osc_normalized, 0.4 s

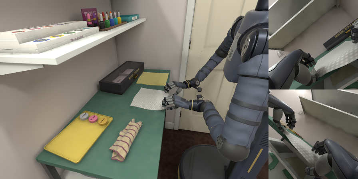R 418 -122 452, 58 50 -64, 49 42 77, 55, tips 15 12 125, 21 82 126, 4 82 125, -13 83 121, -27 85 109. L 393 65 481, 76 8 -65, -64 -7 -76, 28, tips 15 -25 124, 21 -68 125, 4 -68 125, -13 -69 121, -27 -70 110. Base. Camera 230 784 1021, 40 -77 -50, -90 -44 -6

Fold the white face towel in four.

[0.030, 0.029, 0.004, 0.000, 0.000, 0.000, -0.13, 0.000, 0.012, 0.000, 0.000, -0.013, 0.000, 0.000, -0.012, 0.000, 0.000, -0.013, 0.000, -0.002, -0.009, 0.002, 0.000, 0.000, 0.000, 0.000, 0.000, 0.000, 0.43, -0.005, -0.013, 0.001, -0.001, 0.018, -0.002, 0.000, 0.012, 0.000, 0.000, 0.013, 0.000, 0.000, 0.011, 0.000, 0.000, 0.000, 0.000]
